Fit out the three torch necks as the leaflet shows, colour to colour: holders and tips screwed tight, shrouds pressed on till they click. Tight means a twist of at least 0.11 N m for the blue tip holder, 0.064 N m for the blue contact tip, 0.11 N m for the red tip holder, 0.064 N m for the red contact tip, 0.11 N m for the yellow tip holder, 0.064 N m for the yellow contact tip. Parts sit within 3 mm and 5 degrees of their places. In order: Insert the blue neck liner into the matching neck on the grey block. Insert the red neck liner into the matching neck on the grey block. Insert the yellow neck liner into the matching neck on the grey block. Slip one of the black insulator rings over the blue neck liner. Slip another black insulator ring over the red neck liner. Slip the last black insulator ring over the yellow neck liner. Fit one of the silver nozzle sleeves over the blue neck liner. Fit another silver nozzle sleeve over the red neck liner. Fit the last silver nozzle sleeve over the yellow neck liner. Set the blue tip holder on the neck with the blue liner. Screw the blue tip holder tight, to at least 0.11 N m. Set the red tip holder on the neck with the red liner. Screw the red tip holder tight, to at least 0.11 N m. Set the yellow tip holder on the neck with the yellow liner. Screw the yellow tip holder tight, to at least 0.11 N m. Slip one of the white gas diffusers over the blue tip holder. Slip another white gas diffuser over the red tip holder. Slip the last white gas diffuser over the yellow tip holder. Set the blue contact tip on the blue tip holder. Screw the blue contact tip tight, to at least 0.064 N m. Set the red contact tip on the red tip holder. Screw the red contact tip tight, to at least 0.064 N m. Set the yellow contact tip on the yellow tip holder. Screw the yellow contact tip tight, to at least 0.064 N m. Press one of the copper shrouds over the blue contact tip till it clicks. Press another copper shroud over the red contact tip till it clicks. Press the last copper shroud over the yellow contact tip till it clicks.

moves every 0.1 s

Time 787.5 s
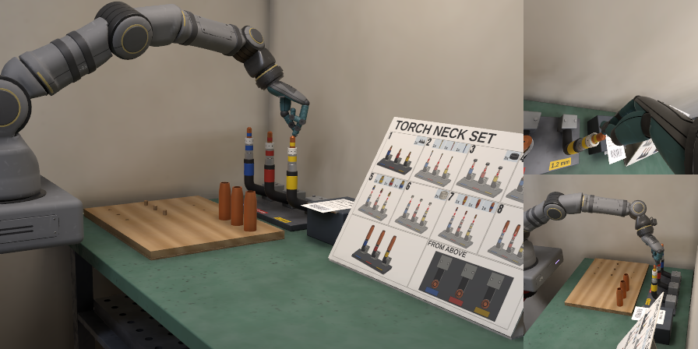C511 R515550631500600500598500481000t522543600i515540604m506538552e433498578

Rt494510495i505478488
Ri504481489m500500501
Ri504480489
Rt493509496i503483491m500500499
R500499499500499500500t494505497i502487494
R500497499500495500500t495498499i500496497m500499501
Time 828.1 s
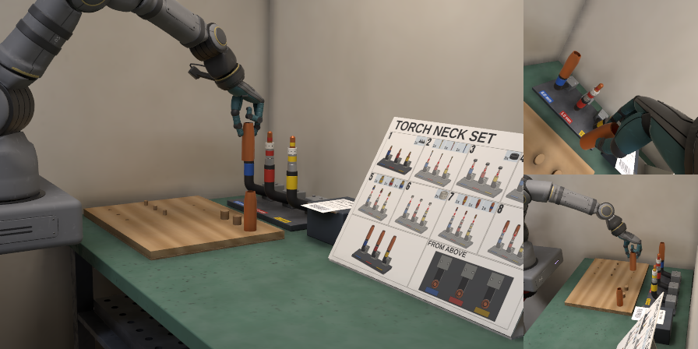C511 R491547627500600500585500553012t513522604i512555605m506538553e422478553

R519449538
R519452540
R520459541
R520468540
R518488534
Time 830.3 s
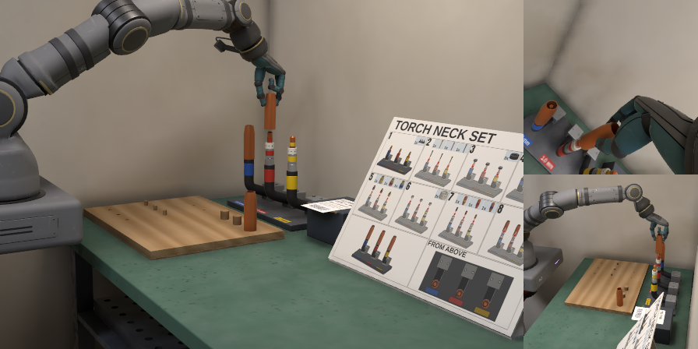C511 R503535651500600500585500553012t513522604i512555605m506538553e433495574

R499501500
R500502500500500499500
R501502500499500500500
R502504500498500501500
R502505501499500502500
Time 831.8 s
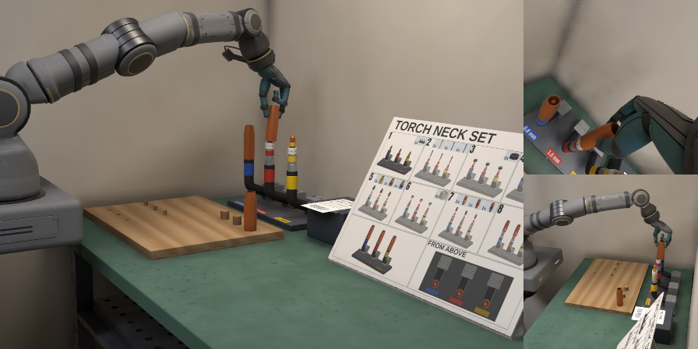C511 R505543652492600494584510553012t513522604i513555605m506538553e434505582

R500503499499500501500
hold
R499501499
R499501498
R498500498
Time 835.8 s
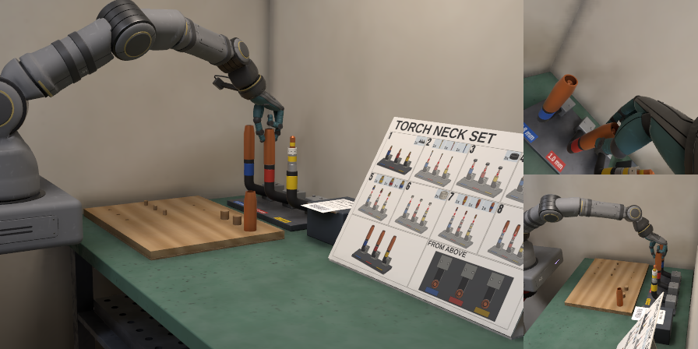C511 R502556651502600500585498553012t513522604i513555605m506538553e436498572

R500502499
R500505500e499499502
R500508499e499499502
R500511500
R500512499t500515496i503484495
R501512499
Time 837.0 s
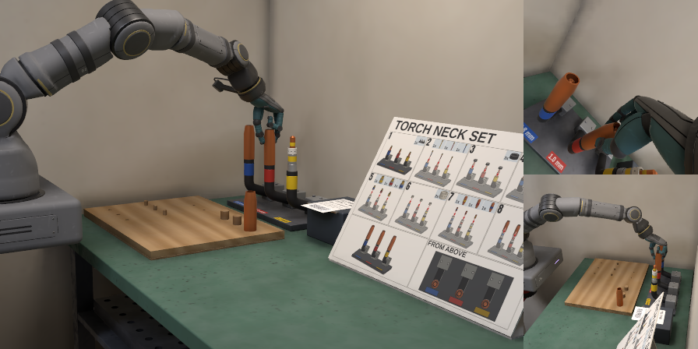C511 R502557651502600500585498553012t514522604i514554605m506539552e435497572

R500496499
hold
R500496499
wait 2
Ri502485495
Rt500507498i501493498
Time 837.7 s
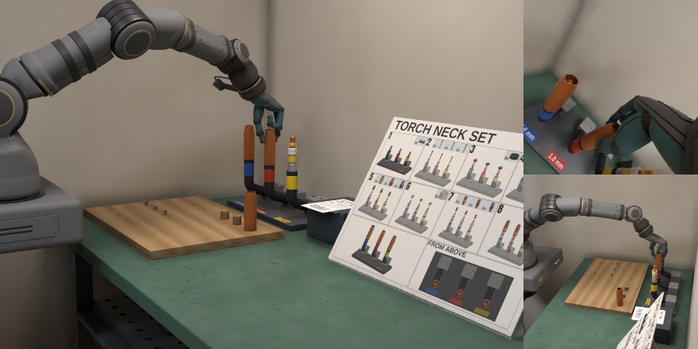C511 R502557651502600500585499553012t514522604i514555605m506538552e435497572

R500495499t500499500i500501500
R500488499
R500479498t500498500i500501500
R500470497t500498500i500502500
R499466493t500496500i500503500
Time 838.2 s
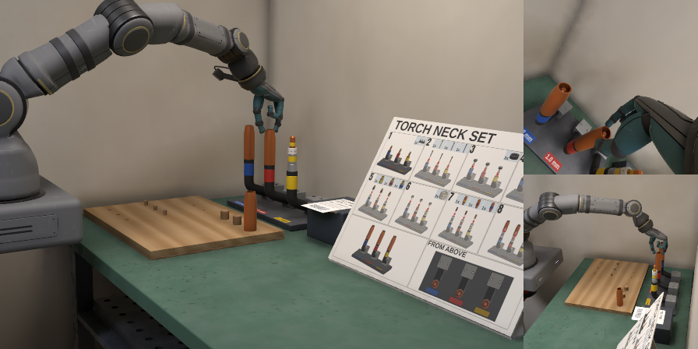C511 R503549651502600500585498553015t514520604i514557605m506538552e434496572

R497472482500501500500t500491500i500510500m500499504
R493483468500502500500t499492500m500498506
R491499454500503501500i499507500m499499507
R489512446500503501500m499499506
R488523443500504501500
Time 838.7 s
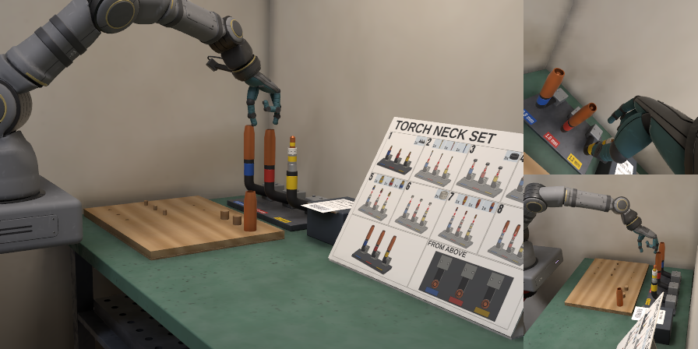C511 R499546635502600501586498550027t513512604i513567606m505536560e430486561

R488529443500504501500m500500503
R488534446499504502500e481482478
R489537448499504502500
R490541451499504502500
R491544454500504501500
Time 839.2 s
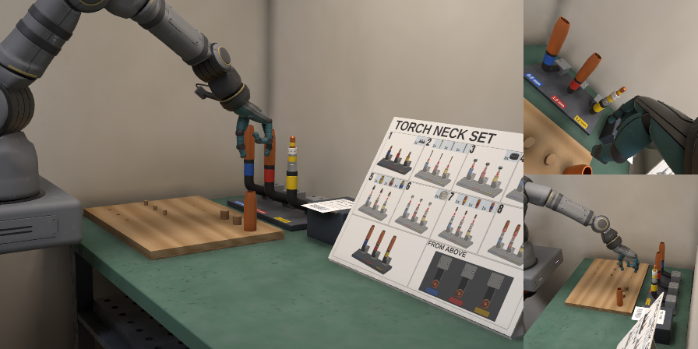C511 R495559615501600500589499546028t513511604i513567606m505536562e422478551

R492547461500503501500
R494547470
R496541481
R498531490
R499518497
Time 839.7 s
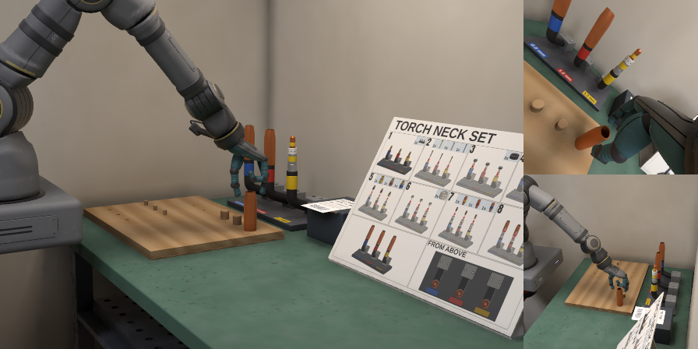C511 R492578603500600500590500544028t513511604i513567606m505536562e423479554

hold
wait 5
R501500500
hold
hold
hold
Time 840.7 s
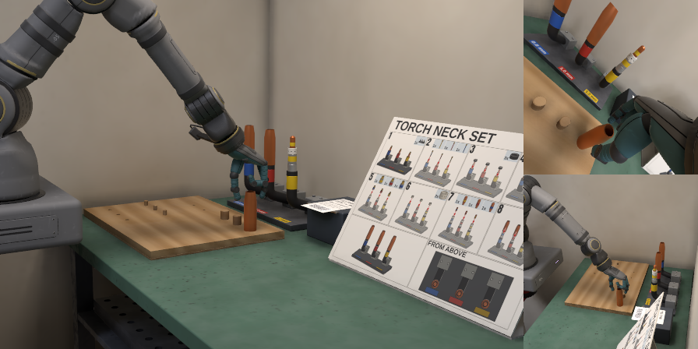C511 R492580603500600500590500543028t513511604i513567606m505536562e423479556

R501504500t500505500i500495500
R501508500
R501510500t500505500i500495500e500502514
R500508500t500504500i500494500
Rt500504500i500494500
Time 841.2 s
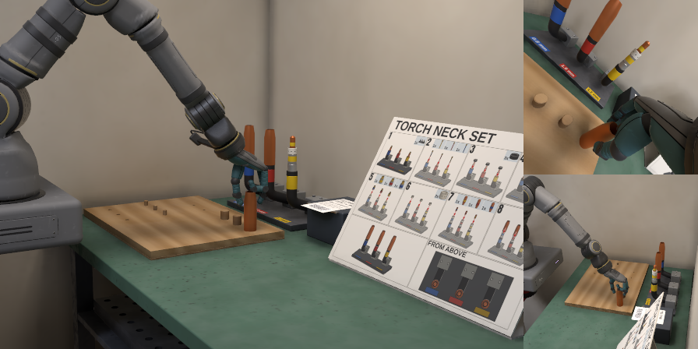C511 R492583603500600500590500543019t513517604i513560606m505536562e424480559

Ri500494500
Rt500503500i500494499
Rt499504500i500494499
Rt500504500i500499499
Rt500501500i500499500
Rt500505499i501493498
Rt501510498i502486497m500500498
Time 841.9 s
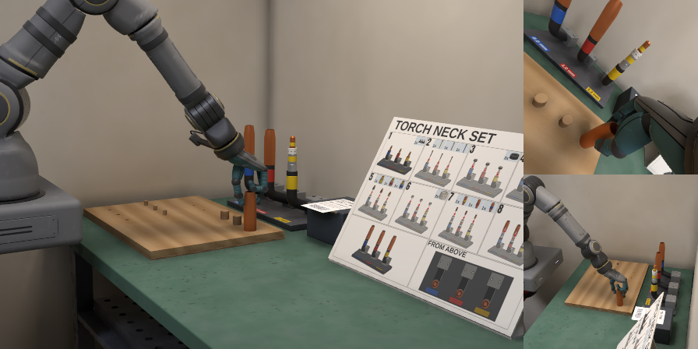C511 R492583603500600500590500543014t513520604i512557605m505536562e424480560

Rt501515496i503482495m500500497
R501499500
R501493500t501517496m500500497
R501485500m500500497
R501476500t502517495
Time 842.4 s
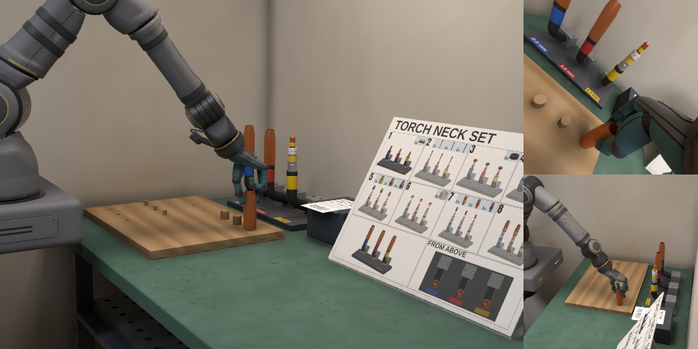C511 R492582603500600500590500543012t512521604i513554605m505536558e423479558

R501470501i502484494m500500497
R504460504500501500500
R508450509
R513442516m500501498
R517440521
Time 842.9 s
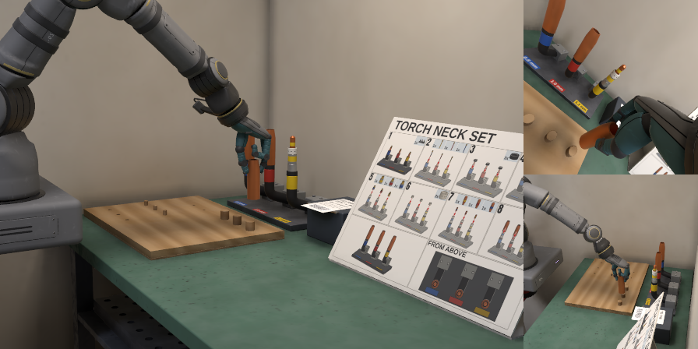C511 R495564606500600500591500542012t513521604i513554605m505537554e421477548

R521439526500501500500
R523440528e509506508
R524441530500502500500e513510515
R526443532e517514521
R528448534
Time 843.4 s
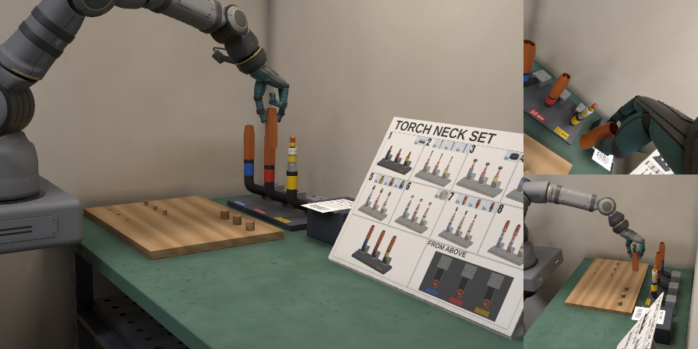C511 R503541616500600499591500541012t513521604i513554605m505537553e425480551

R529456535
R526474531501501500500
R522493525
R515511515
R508521508
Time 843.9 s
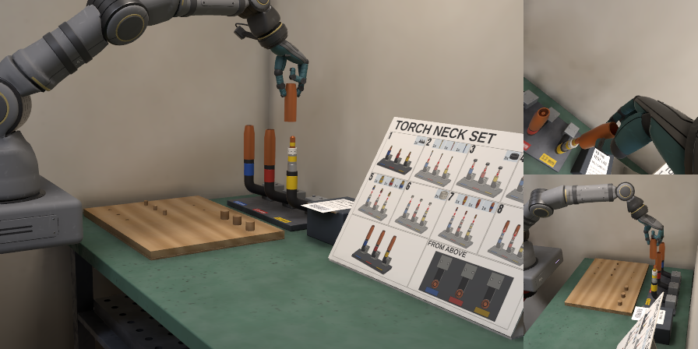C511 R514528629499600500592501540012t513521604i513554605m505537553e434492564

R503520503
R501514500500500499500
R501507499
hold
hold
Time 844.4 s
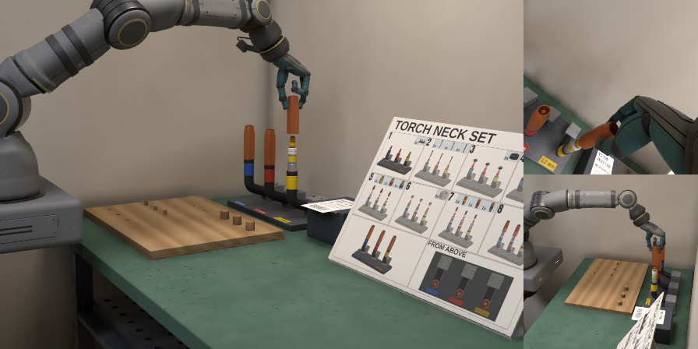C511 R515535631500600500592500540012t513521604i513554605m505537553e435493564

hold
Rt503516495i502484495m500500499
hold
hold
hold
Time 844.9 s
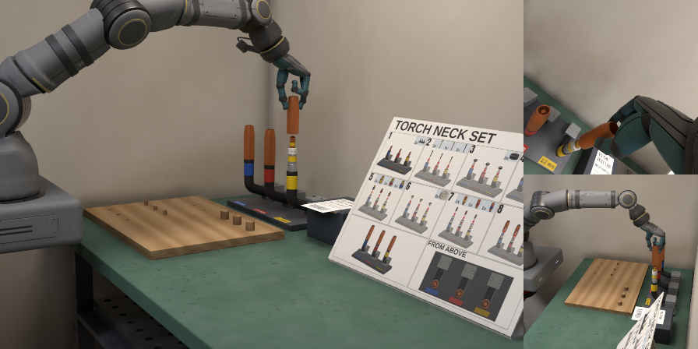C511 R515535631500600500592500540012t514521604i513555605m505537553e435493564

R499498499
hold
hold
R500499500
hold
hold
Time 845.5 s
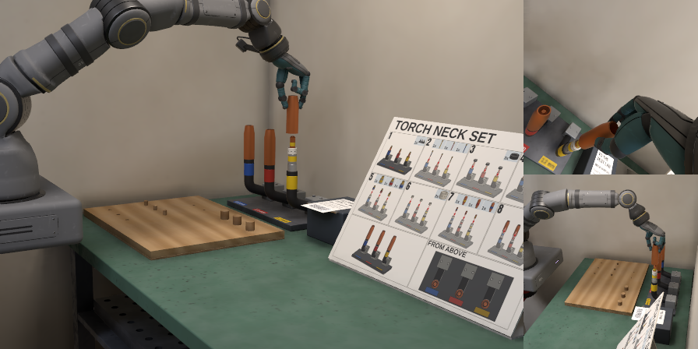C511 R515535631500600500592500540012t515522604i512555605m505537552e435492564

R501500499
hold
R502501499500500501500t500516496
R502502499
R502503500499500502500
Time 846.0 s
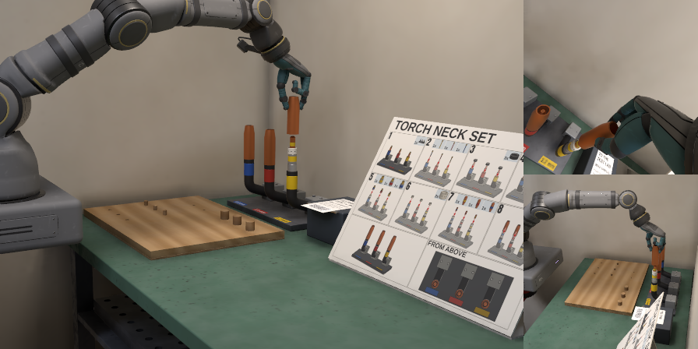C511 R516536630499600500592501540012t514521604i513555605m505537552e435493564

R502505500499500502500
R502506500498500503500
R502507501499500503500
R503506501499500503500
R503506501499500503500
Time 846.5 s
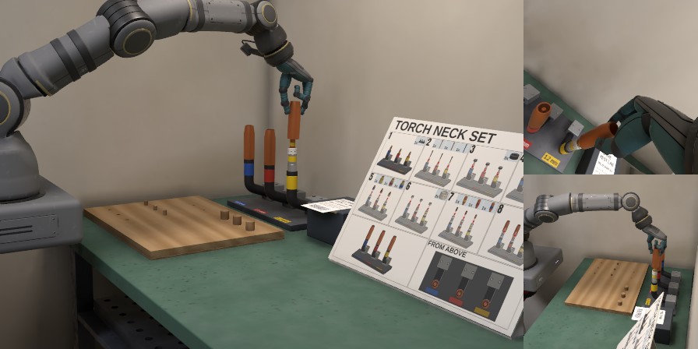C511 R516538631495600498592505540012t514521604i513555605m505537552e437497567

R503505501498500503500
R503506501498500503500
R503505500498500503500
R502506500499500503500
R502506500499500503500
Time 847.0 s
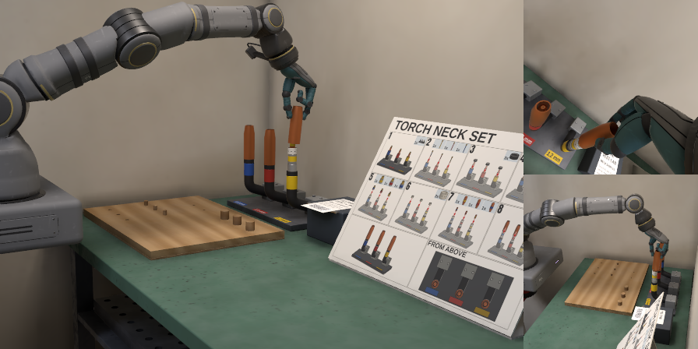C511 R517541631491599496591510540012t513521604i513555605m505537552e438502571

R501505501
R501504500
R501503499
R500502499500500501500
R499501499
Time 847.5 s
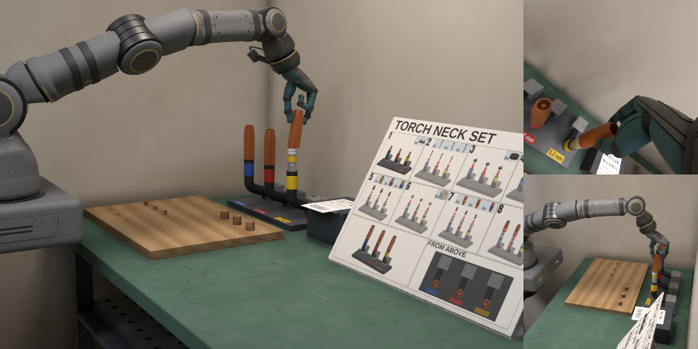C511 R518543631489599495591512540012t513521604i513555605m505537552e439504573

R498500499
R498500499
R498500499
R498501499500500499500
hold
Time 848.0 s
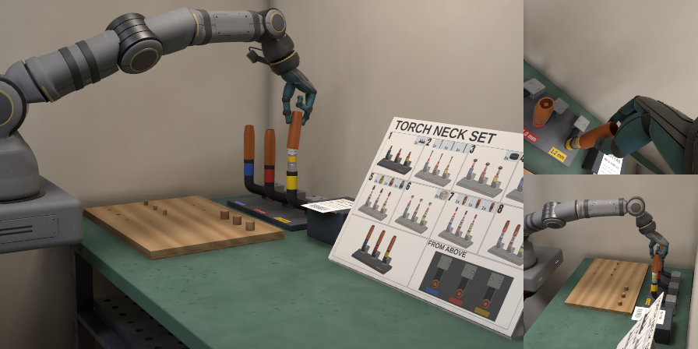C511 R517544631488599495591513540012t513521604i513555605m505537552e439503572

R499501498501500497500
R498501498502500496500
R497502498503500495500
R496503498503500494500
R497504498503500494500
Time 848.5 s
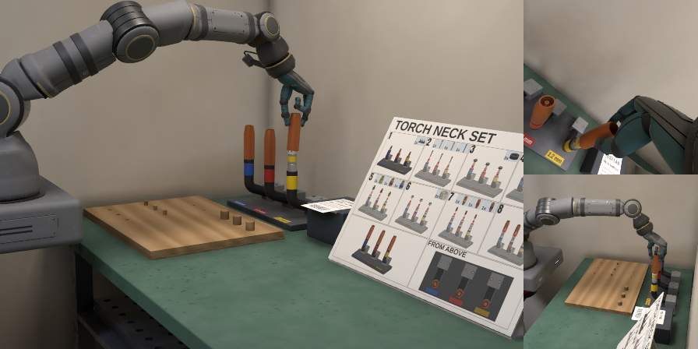C511 R516545631493600497591507540012t513521604i513555605m505537552e438498566

R497505498502500495500
R497505498502500497500
R498506498501500498500
R499505499
R500504499
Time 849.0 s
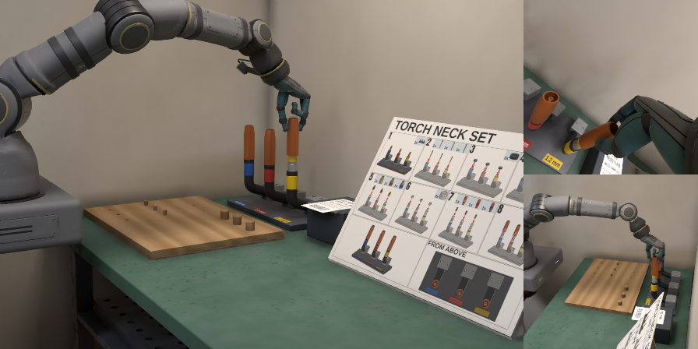C511 R515547630499600500592501540012t513521604i513555605m505537552e436494563

R500504500
R500505500
R500506500
R500507499
R500507499t500516495
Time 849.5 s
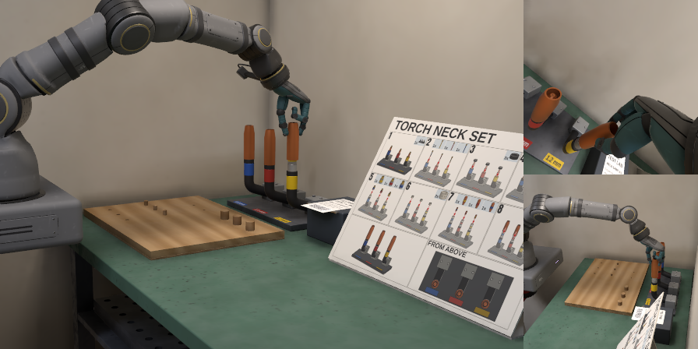C511 R515550630500600500592500540012t513521604i513555605m505537552e437495563

R500506499
R500505500
R500504500
R500503500
R500503499
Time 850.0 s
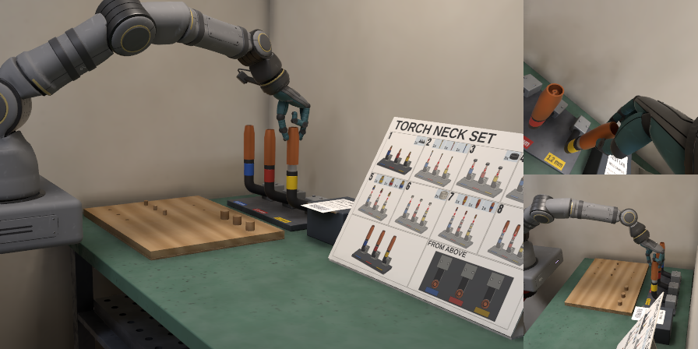C511 R515552630500600500592500540012t512521604i513555605m505537552e437496563

R500504499
hold
R500499500
hold
hold
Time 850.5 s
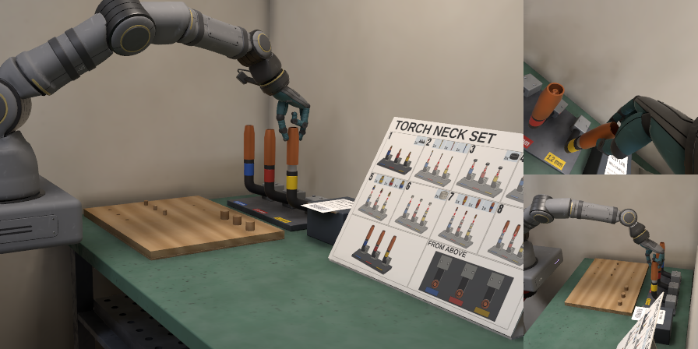C511 R515552630500600500592500540012t512522604i513555605m505537552e437495563

hold
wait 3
R500499500
R500498500
hold
R500498501
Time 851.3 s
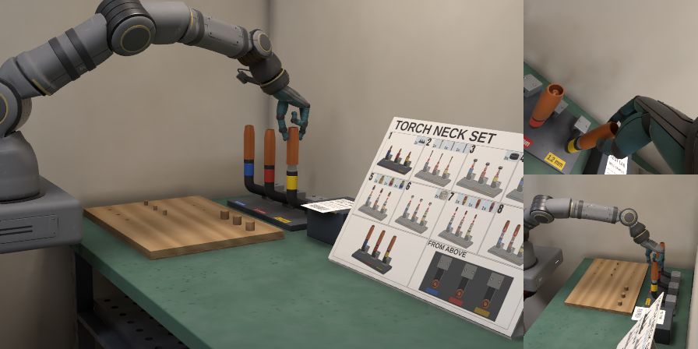C511 R515552630500600500592500540012t512522604i513555605m505537552e437495563

R500499501t503516496
R500500500
hold
R500501499
R500500500
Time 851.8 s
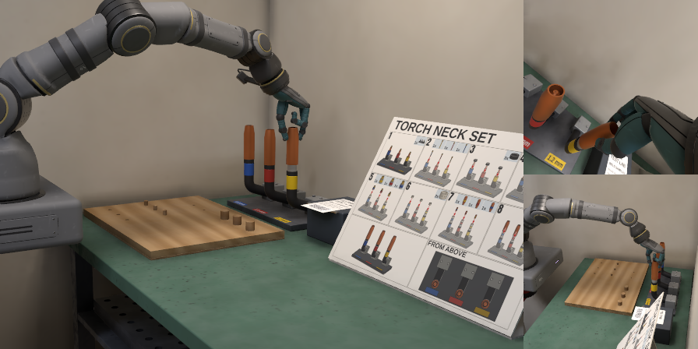C511 R515552631500600500592500540012t513521604i513555605m505537552e437496563

hold
R500500500
R500501500
R500502499
R500502499
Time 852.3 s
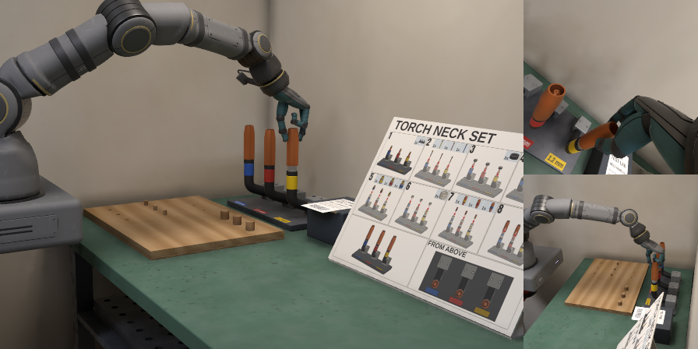C511 R515553631500600500592500540012t513521604i513555605m505537552e437496563

R500503499
R500505499
R500506499
R500506499
R500505499
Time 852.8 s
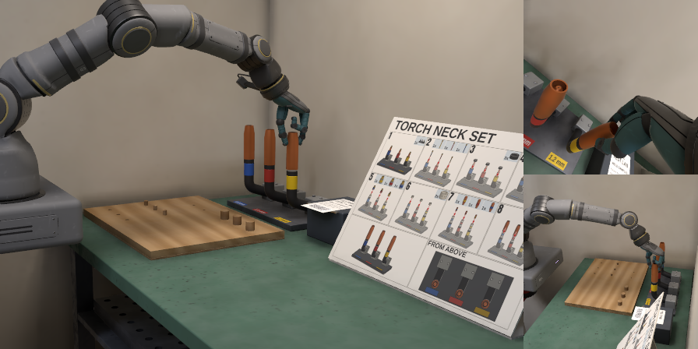C511 R515555631500600500592500540012t513521604i513555605m505537552e438496563

hold
hold
hold
R500504500
R500507500
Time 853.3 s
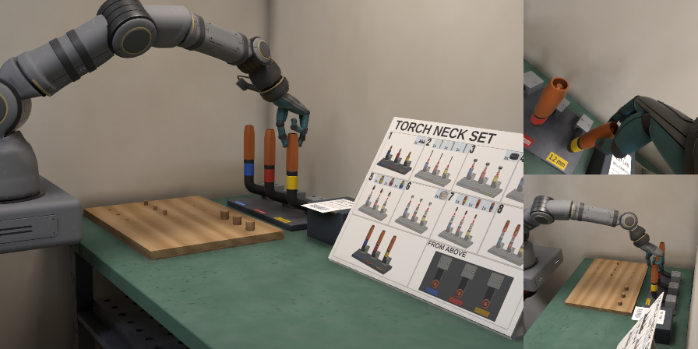C511 R515556631500600500592500540012t513521604i513555605m505537552e438496563

R500510500
R500512500500500500500
R500512500
R500512500
hold
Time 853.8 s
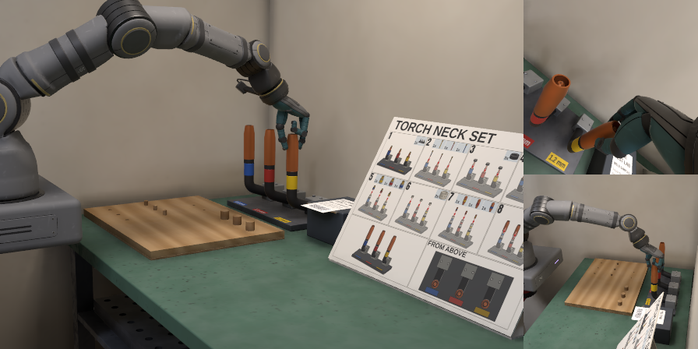C511 R515557630501600500592499540012t514521604i513554605m505538551e438497563

hold
R500507501
R500503500
R500499500
R500496500
R500496501
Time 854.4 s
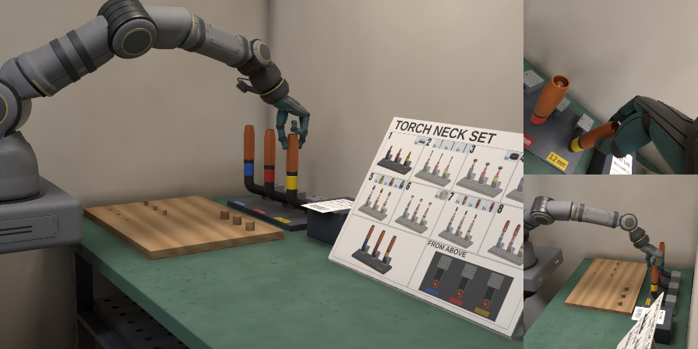C511 R515557630500600500592500540012t514521604i513554605m505537552e438497563

R500496500
R500496500
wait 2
Rt500508498i501492498
R499495500t500501500i500501500
R499489500t500499500
R499481500t500499500i500502500
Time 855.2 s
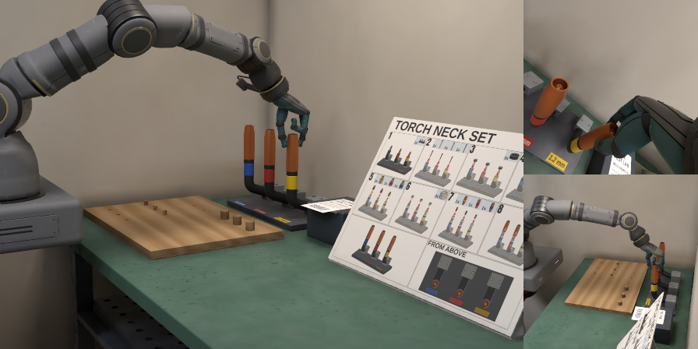C511 R515556631500600500592500540014t514520605i512555606m505537552e437496563

R500476499t500498500i500502500
R499471498t500497500i500503500
R496466497t500492500i500509500m500499504
R492461495t499488500i500513500m500498506
R487457493t499485500i500516500m500499507
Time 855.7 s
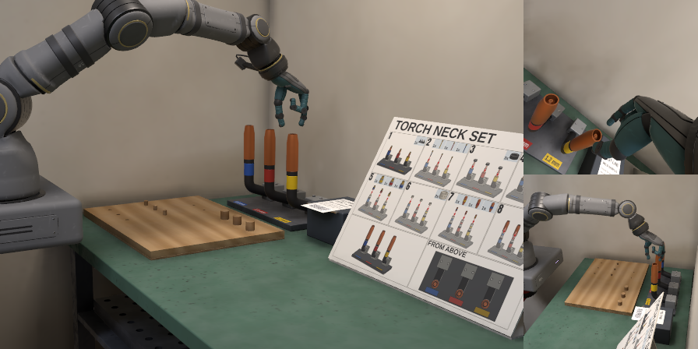C511 R514543630500600500592500540024t514513605i512564606m505536555e435493562

R485456491t499490500m500500505
R486464491m500501504
R489474493m500501503
hold
R498494498
